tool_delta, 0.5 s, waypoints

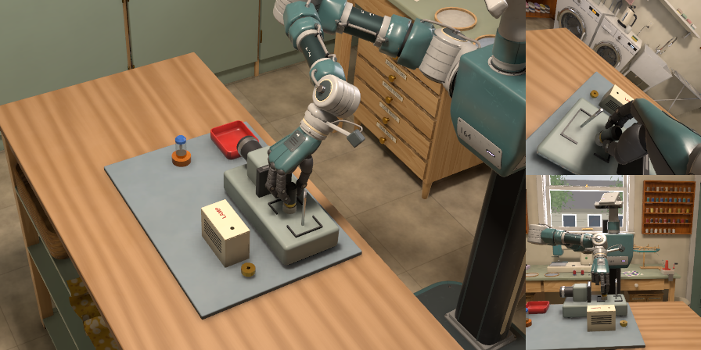R 87 1186 1322, 1 100 0, -87 0 -49, 16, tips 16 29 124, 25 60 125, 6 60 125, -10 40 60, -21 40 55. Base. Camera 1304, 2 65 76, 100 -3 0

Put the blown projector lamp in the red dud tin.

R500500484500500502485t504535485i496484494m499483492r500501497l500501496 B500500500
